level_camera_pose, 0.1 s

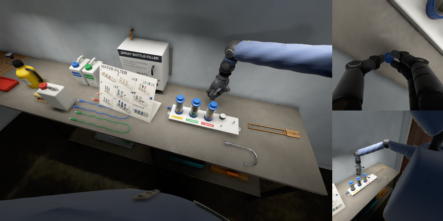R 341 745 694, 2 100 8, -95 4 -30, 13, tips 0 -17 175, 15 17 177, -15 18 178. Base. Camera 829, 0 80 60, 100 0 0
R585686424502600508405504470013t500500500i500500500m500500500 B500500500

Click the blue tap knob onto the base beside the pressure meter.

R591679416503598521405510471000t500521490i500483493m500481492
